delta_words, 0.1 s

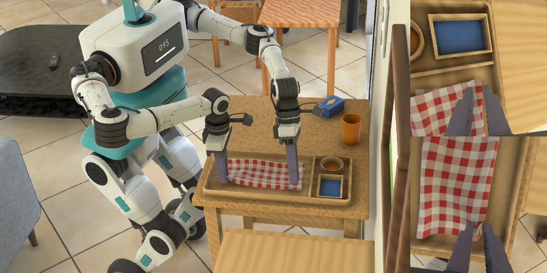R -58 1085 1313, 0 100 0, -23 0 -97, 18. L 144 1079 1267, 3 92 -38, -21 -37 -90, 18. Base. Camera 1125, -6 58 81, 99 10 0

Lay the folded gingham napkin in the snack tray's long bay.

R left 2 down 12 near 11 L left 3 down 7 near 13 tipnear 3 B500500500
